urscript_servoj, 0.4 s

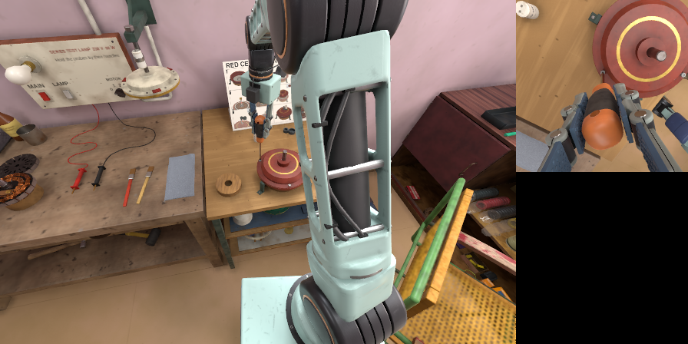R joints -23 27 -15 90 7 65 -140, 537 104 219, 0 0 -100, -56 -83 1, 31. Torso joints 420. Base. Camera -5 132 670, 62 -2 -78, -4 -100 0
servoj([-0.3981, 0.4711, -0.2641, 1.5663, 0.1271, 1.1268, -2.4351])
rq_move(197)
set_torso([0.420])
set_base([0.000, 0.000, 0.0000])

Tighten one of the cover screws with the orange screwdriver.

servoj([-0.5167, 0.4963, -0.4330, 1.5661, 0.2202, 1.1434, -1.5904])
rq_move(253)
